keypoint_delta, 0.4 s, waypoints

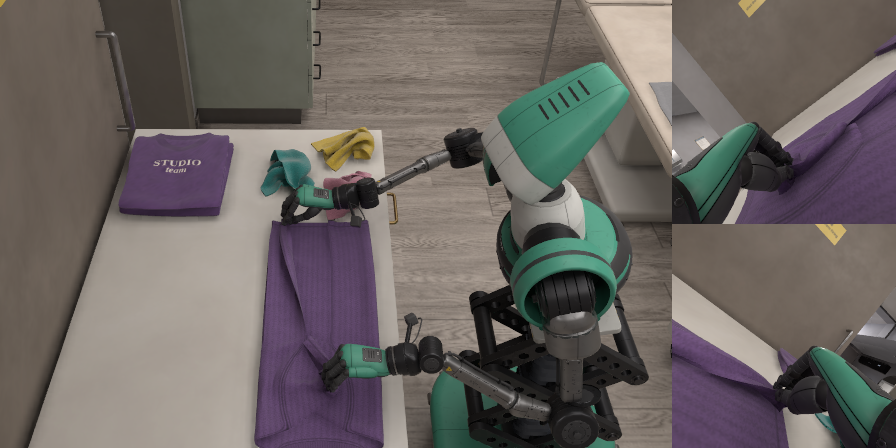R -115 1302 1462, -64 77 0, -77 -64 0, 0, tips 14 42 125, 22 52 126, 3 50 126, -12 47 121, -28 49 109. L -1 1297 967, -61 79 0, 79 61 0, 0, tips 14 -40 125, 23 -51 126, 4 -50 127, -13 -47 122, -27 -49 109. Base. Camera 2139, 1 67 74, 100 -1 0

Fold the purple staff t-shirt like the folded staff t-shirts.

R504502500499499501500499501t507541476i496475487m503486492r500501500l500500500 L503501500t507457476i495525487m501515491r500500500l500500500
